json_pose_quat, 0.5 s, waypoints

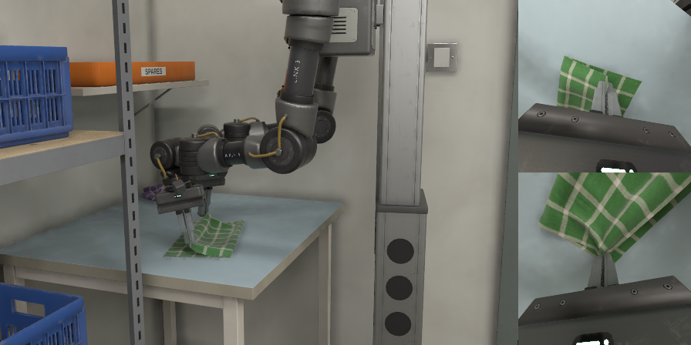R 425 -99 823, 10 2 -99, 50 87 7, 2. L 378 163 821, -21 5 -98, 96 18 -20, 2. Base. Camera -78 1489 1236, 21 -96 -18, -98 -21 -1
{"right": {"position": [0.425, -0.099, 0.823], "rotation": [0.045, 0.258, 0.965, 0.022], "gripper": 0.002}, "left": {"position": [0.378, 0.163, 0.821], "rotation": [0.098, -0.640, -0.760, 0.050], "gripper": 0.002}, "base": [0.000, 0.000, 0.000]}

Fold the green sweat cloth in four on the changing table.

{"right": {"position": [0.426, -0.099, 0.820], "rotation": [0.046, 0.260, 0.964, 0.023]}, "left": {"position": [0.380, 0.162, 0.819], "rotation": [0.099, -0.640, -0.760, 0.051], "gripper": 0.003}}
